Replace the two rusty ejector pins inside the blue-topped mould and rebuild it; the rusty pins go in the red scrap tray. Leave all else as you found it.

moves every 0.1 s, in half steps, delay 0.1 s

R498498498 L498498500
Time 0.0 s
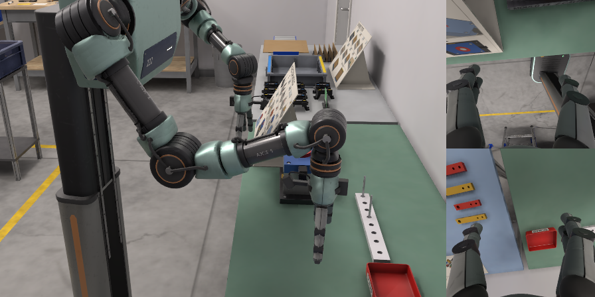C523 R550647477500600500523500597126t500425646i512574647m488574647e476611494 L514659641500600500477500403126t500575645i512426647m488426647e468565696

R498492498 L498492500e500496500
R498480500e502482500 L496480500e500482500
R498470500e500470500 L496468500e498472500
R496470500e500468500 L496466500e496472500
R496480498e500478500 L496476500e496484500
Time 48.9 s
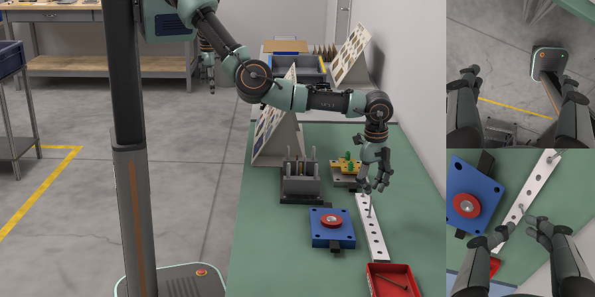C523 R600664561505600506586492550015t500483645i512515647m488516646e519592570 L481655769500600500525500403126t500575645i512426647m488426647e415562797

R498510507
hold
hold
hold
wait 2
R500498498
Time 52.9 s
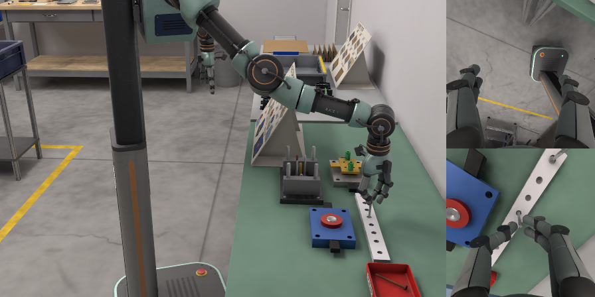C523 R602674562503600507586493550007t500487645i512511647m488512647e527590578 L481655769500600500525500403126t500575645i512426647m488426647e415562797

Rt500505500i500494500m500495500
Rt500505500m500495500
Rt500501500i500499500m500499500
Rt500503498i500497498m500499499
R498496499
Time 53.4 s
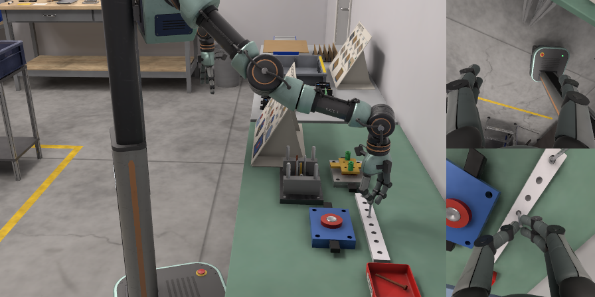C523 R602674562504600507586493550000t500491646i512508648m488507647e527590578 L481655769500600500525500403126t500575645i512426647m488426647e415562797

R498494499t500505498i500495498m500498499
R498494499t500504499
hold
R498496500
hold
hold
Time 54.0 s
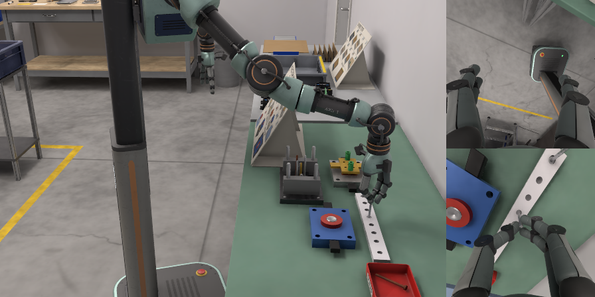C523 R601673561503600507586493550000t500492645i512507647m488505645e526591577 L481655769500600500525500403126t500575645i512426647m488426647e415562797

R498490500
R498478500
R498462499
R497448497
R496436499
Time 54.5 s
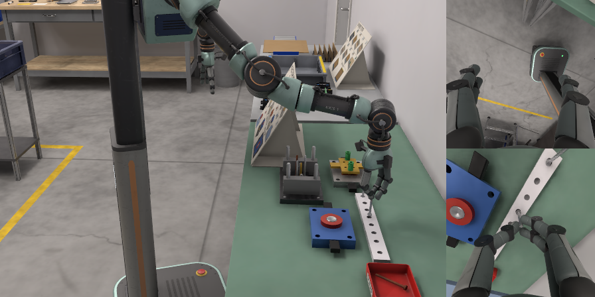C523 R602669562504600507586493550000t500492645i512508647m488505645e524591575 L481655769500600500525500403126t500575645i512426647m488426647e415562797

R496430501502500500500
R498430500
R498434499
R498450500
R498468499
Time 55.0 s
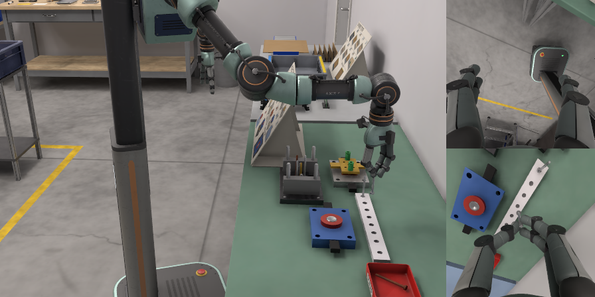C523 R601651561504600508586493550000t500492645i512508647m488505645e520590568 L481655769500600500525500403126t500575645i512426647m488426647e415562797

R498482500
hold
hold
hold
R493496506
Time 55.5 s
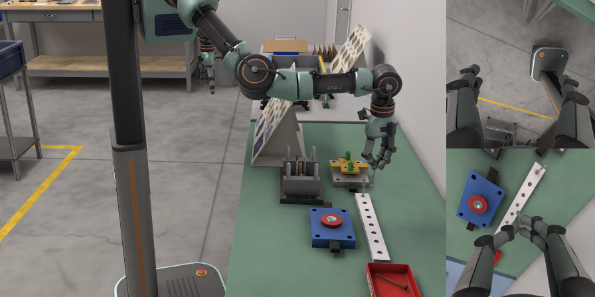C523 R601647561504600508586493550000t500492645i512508647m488505645e520589567 L481655769500600500525500403126t500575645i512426647m488426647e415562797

R484494517
R468492531
R456488546
R445484561
R437482571502500500500
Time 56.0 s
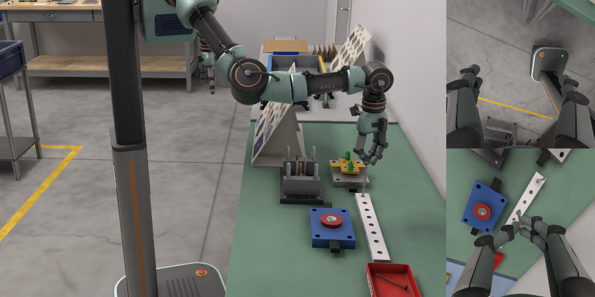C523 R596646568504600508586493550000t500492645i512508647m488505645e514591564 L481655769500600500525500403126t500575645i512426647m488426647e415562797

R434482574
R434486574
R435490576t500502499i500494497
R433492579504500501500
R436494574
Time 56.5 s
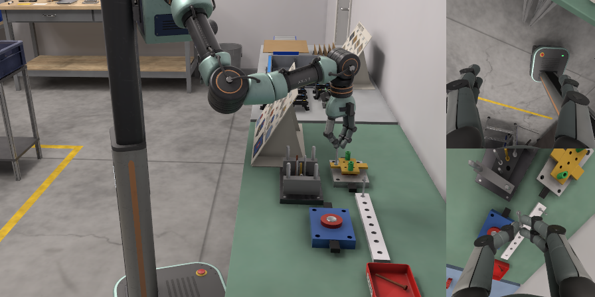C523 R579642588504600508586492550000t500492645i512507647m488505645e501595560 L481655769500600500525500403126t500575645i512426647m488426647e415562797

R436500572
R446512563
R456524548
R472544530
R485558514
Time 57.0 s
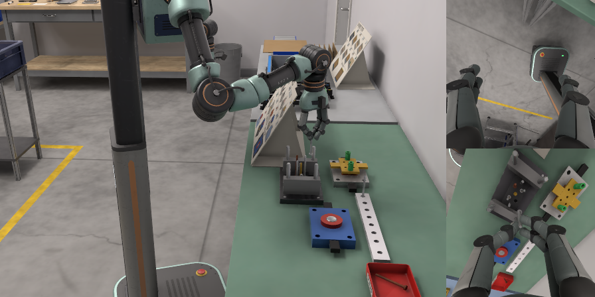C523 R564644606504599509586492550000t500491646i512507647m488505645e491604566 L481655769500600500525500403126t500575645i512426647m488426647e415562797

R493564504
R498564499
R500552498
R498538499
R498528499
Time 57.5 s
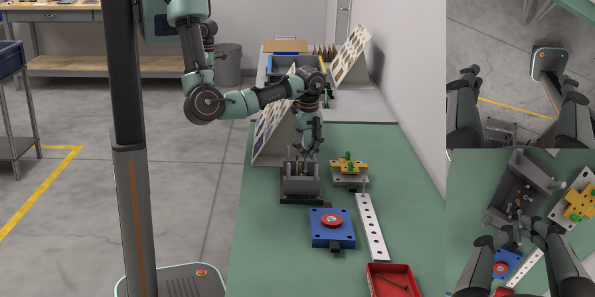C523 R562661608504599510586492550000t500491646i512507647m488505645e486610575 L481655769500600500525500403126t500575645i512426647m488426647e415562797

R498520499
R498510499
hold
hold
R499502496
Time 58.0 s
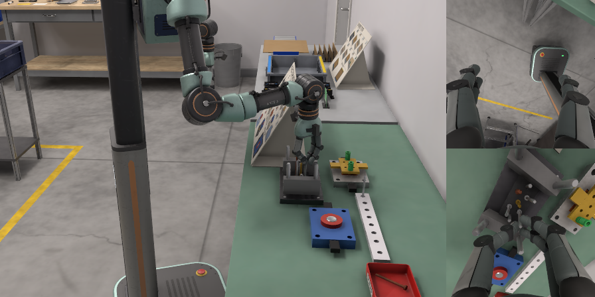C523 R562665608504599510586492550000t500491646i512507647m488505645e484611577 L481655769500600500525500403126t500575645i512426647m488426647e415562797

R499506494
R497508495
R497508497
R500506498
R500506500
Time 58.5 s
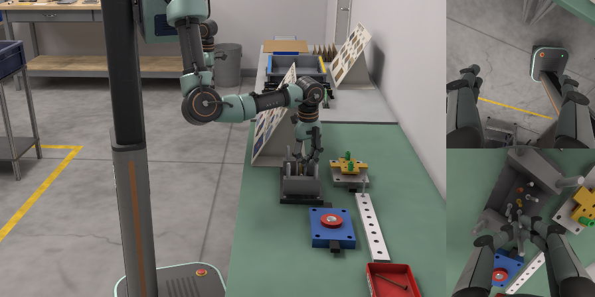C523 R562667607504599510586492550000t500491646i512507647m488505645e484611577 L481655769500600500525500403126t500575645i512426647m488426647e415562797

R498502500498498499500
R498500500
R498500500496500501500
hold
R499498502498500500500
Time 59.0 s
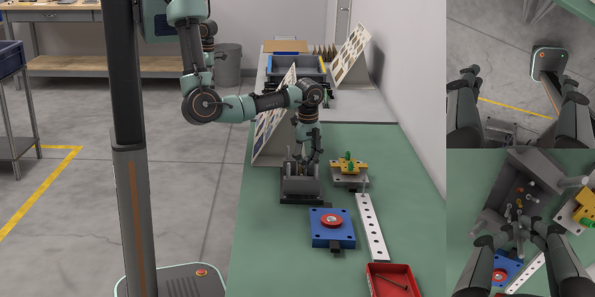C523 R562668607504600508586493550000t500491646i512507647m488505645e484612579 L481655769500600500525500403126t500575645i512426647m488426647e415562797

R498498500498500500500
R498500500496500501500
R500500500
R500500502498500500500
R498498500498500500500
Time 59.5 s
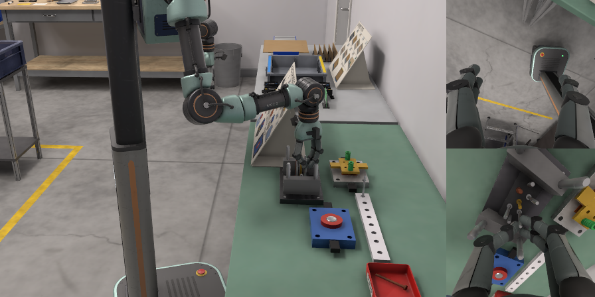C523 R562669608503600505586495551000t500491646i512507647m488505645e485613581 L481655769500600500525500403126t500575645i512426647m488426647e415562797

R498498500496500501500
hold
hold
R498500499
hold
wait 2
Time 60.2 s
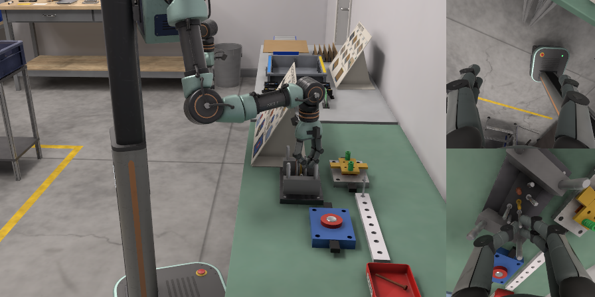C523 R562669608502600503586496551000t500491646i512507647m488505645e485613583 L481655769500600500525500403126t500575645i512426647m488426647e415562797

hold
Rt500502499i500498499
R498500499t500499500i500500501
Rt500498500i500501500m500502500
R498500499t500497500i500503500m500503500
Rt500496500i500504499m500505500
Rt500494500i500507500m500507501
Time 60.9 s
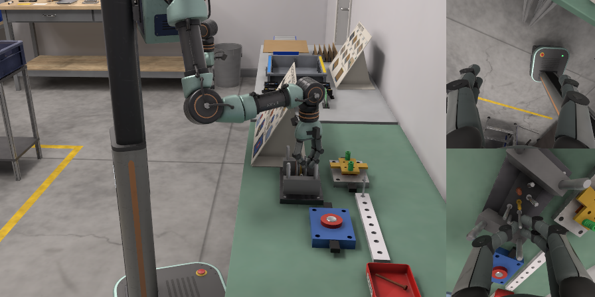C523 R562669608502600503586496551002t500489646i512509647m488507645e485613583 L481655769500600500525500403126t500575645i512426647m488426647e415562797

Ri500506500m500507501
hold
R498490499
R498478499m500502500
R500464498
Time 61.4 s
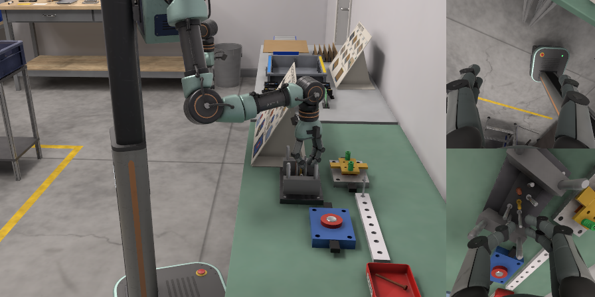C523 R562668608502600503586496551014t500483646i512515647m488514646e485613583 L481655769500600500525500403126t500575645i512426647m488426647e415562797

R500458500
R498466500500498498500
R495480503500494498500
R492492508500488500500
R489498513500480498500
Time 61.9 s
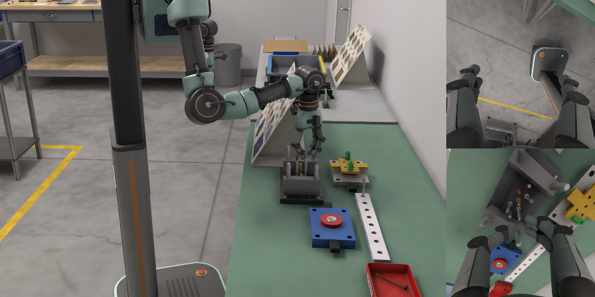C523 R562660609503600503584496553015t500483646i512515647m488515646e486612580 L481655769500600500525500403126t500575645i512426647m488426647e415562797

R486500518499472496500
R483500521499468496500
R483500521499468496500
R483500521499466496500
R481502521499466496500
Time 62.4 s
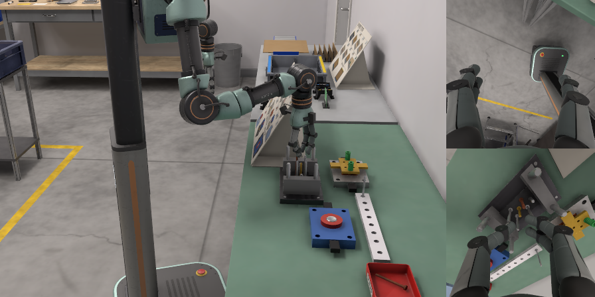C523 R558660614506600503567494574015t500483646i512515647m488515646e482615585 L481655769500600500525500403126t500575645i512426647m488426647e415562797

R483500521499468496500
R484500520499470496500
R487500516500474498500
R490500511500482498500
R493500506500490498500
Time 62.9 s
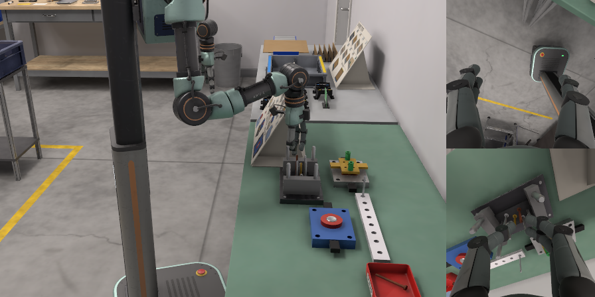C523 R555661620507600504544493590015t500483646i512515647m488515646e477617591 L481655769500600500525500403126t500575645i512426647m488426647e415562797

hold
hold
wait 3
R499500496
hold
hold
